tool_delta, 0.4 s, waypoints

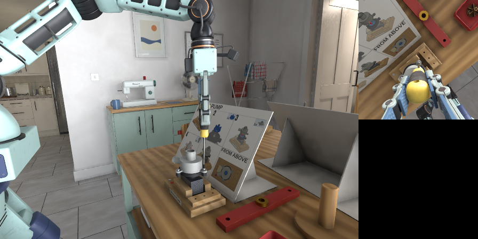R 68 109 570, 0 100 0, 0 0 -100, 31. Base. Camera 374, -1 20 98, 100 4 0

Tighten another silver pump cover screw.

R500499494501500462491 B500500500
